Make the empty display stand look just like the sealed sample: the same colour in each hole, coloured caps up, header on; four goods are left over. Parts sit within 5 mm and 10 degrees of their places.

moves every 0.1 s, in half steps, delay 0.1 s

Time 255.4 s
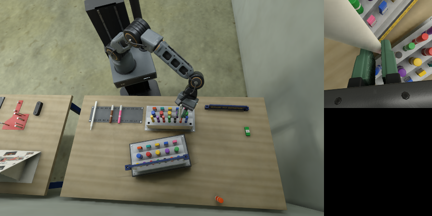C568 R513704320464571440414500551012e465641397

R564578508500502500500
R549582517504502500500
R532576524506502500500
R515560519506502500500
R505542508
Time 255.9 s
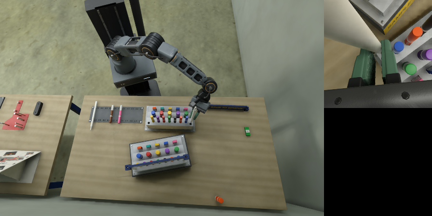C568 R529723324462570439415500553012e479659394

R500522502
R498506500500500500500
hold
hold
R502480498
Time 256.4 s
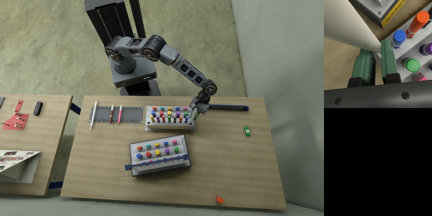C568 R529729325462571440416499554012e480661394

R506460498
R504454498
R500462498
R496474500
R494488502
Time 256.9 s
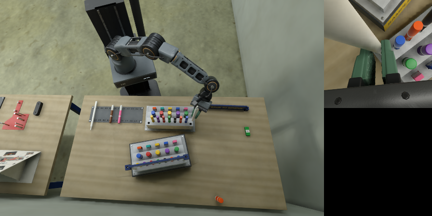C568 R530720324462571440416499554012e479659395

R496504500
R498516500
hold
R500504500
hold
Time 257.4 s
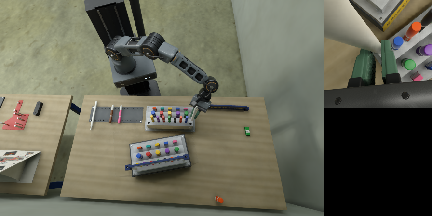C568 R529721325461571441416499554012e479658395

hold
R500484500
R500468500
R500466500
R500476500
R500486500
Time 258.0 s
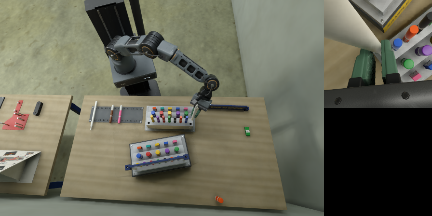C568 R529716325462571440416499554012e478657395

hold
hold
hold
R500486500
R500474500
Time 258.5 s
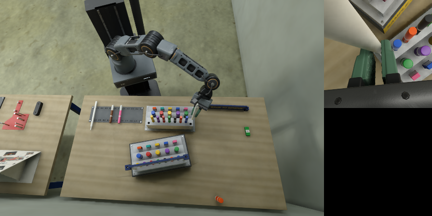C568 R529714325461571441416499554012e478656395

R500472500
R500480500
R498490500
R498496500
hold
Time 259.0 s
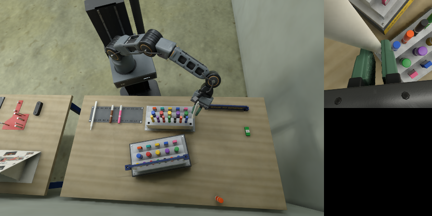C568 R529709325462571441416499554012e477655396

hold
R504482498500490500500
R506462498498480498500
R502450500498476498500
R500450500500474500500
R496462500500476500500
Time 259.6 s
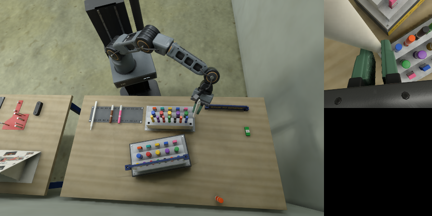C568 R530702324470570436410500543012e473649398

R492480503500482500500
R494504504
R498520502502498502500
R500518500
hold
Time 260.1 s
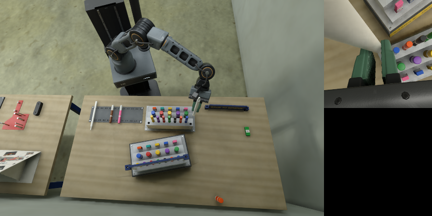C568 R529699325478571433405499531012e469643400

hold
hold
R500504498
R500510498
R500516498
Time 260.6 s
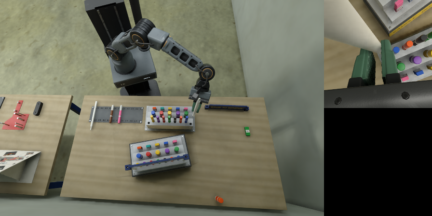C568 R529700325478571433405499531012e469643400

R500518500
R500512500
hold
R500500500
hold
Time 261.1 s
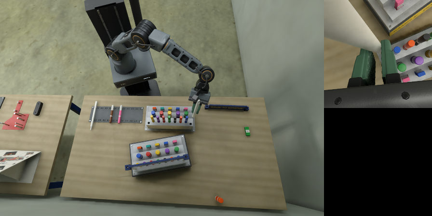C568 R529703325478571433405499531012e470644400

R500502500
R500510500
R500520500
R500526500
R500528500
R500528500
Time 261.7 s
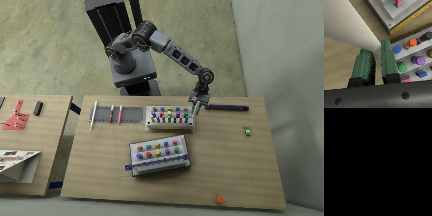C568 R529708325478571433405499531012e471645399

R498526500
R498518500
R500508500
hold
hold
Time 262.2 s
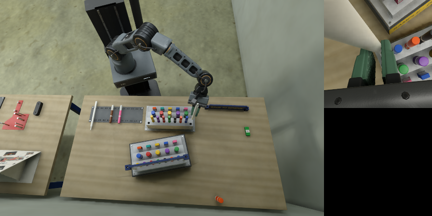C568 R529713325478571433405499531012e472647398

R500500500
hold
R500500500500498500510
R500500500500498500509
hold
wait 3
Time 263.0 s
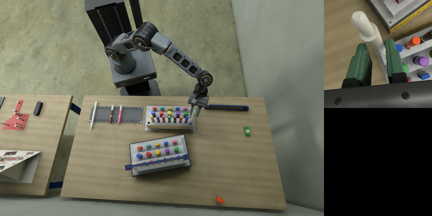C568 R529713325478571433405499530021e472647398

hold
hold
hold
hold
hold
